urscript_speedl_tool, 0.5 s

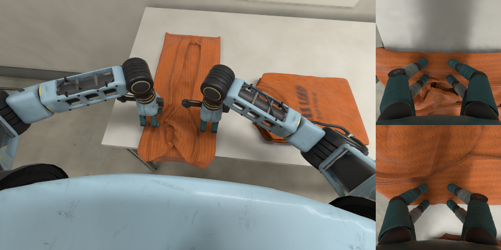R 73 560 261, 0 100 0, 10 0 99, 35, tips 18 -27 131, 19 25 131, -19 25 131, -19 -27 132. L -123 560 281, 0 100 0, 10 0 99, 37, tips 18 26 131, 19 -27 132, -19 -27 132, -19 25 131. Base. Head 6 66. Camera 1391, 0 91 40, 100 0 0

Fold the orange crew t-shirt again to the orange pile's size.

speedl(in_tool([0.004, 0.104, -0.095, -0.16, 0.01, 0.01]), a=5) # right
rq_move(175) # right
set_thumb([0.000, 0.003, 0.000]) # right
set_index([0.000, 0.002, 0.000]) # right
set_middle([0.000, 0.002, 0.000]) # right
set_ring([0.000, 0.002, -0.002]) # right
speedl(in_tool([0.004, 0.104, -0.094, -0.16, -0.01, 0.00]), a=5) # left
rq_move(174) # left
set_thumb([0.000, 0.000, 0.000]) # left
set_index([0.000, 0.004, 0.000]) # left
set_middle([0.000, 0.004, -0.001]) # left
set_ring([0.000, 0.000, 0.000]) # left
set_base([0.000, 0.000, 0.000])
set_head([0.00, 0.00])
